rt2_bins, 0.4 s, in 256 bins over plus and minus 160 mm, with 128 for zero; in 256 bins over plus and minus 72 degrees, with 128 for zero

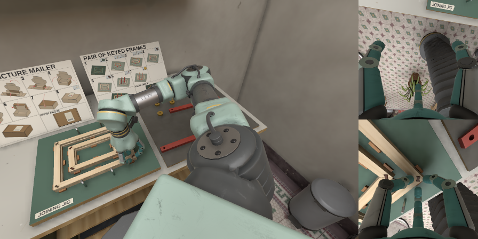R 385 -339 55, 0 -6 -100, -94 34 -2, 24, tips 0 -19 146, 17 10 147, -18 10 147. L 444 85 279, 0 0 -100, 0 -100 0, 142, tips 0 82 147, 71 -41 147, -71 -41 147. Base. Head -65 44. Camera 60 -76 619, 30 -65 -70, -91 -42 0

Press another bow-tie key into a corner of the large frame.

0 132 111 137 133 127 127 214 128 128 128 128 128 128 128 128 128 128 128 128 128 128 128 0 128 128 128 128 128 128 128 128 128 128 128 128 128 128
